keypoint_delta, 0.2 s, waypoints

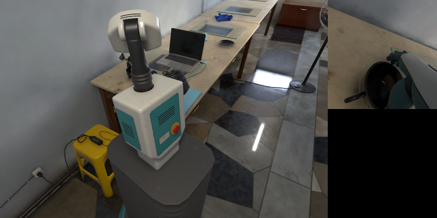R -255 743 1327, 0 100 0, -46 0 89, 96, tips 15 -28 114, 21 121 114, 4 122 116, -13 122 112, -28 117 92. Base. Camera 1579, -1 65 76, 100 2 0

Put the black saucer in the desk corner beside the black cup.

R500458500500499500500499500t500500500i500500500m500500500r500500500l500502498
